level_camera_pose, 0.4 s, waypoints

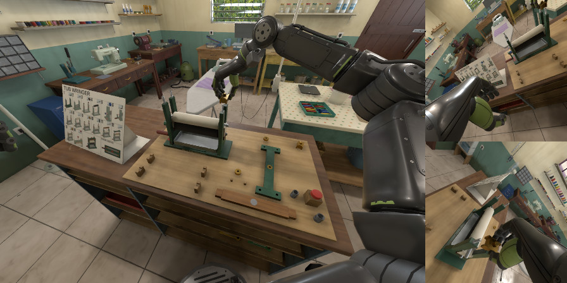R 48 231 513, 3 99 16, -95 -2 33, 22, tips 15 29 124, 21 66 125, 4 67 124, -12 63 122, -27 65 109. L -395 187 164, 0 100 0, -4 0 -100, 44, tips 15 -18 124, 21 -76 126, 4 -77 125, -13 -77 122, -28 -79 109. Base. Head -13 42. Camera 528, 0 67 74, 100 0 0
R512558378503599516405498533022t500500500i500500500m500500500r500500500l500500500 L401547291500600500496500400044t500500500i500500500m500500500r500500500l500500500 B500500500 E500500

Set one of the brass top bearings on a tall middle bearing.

R512562378503599516405498532007t502521494i499483495m500493498r500498500l500498500 L402547291
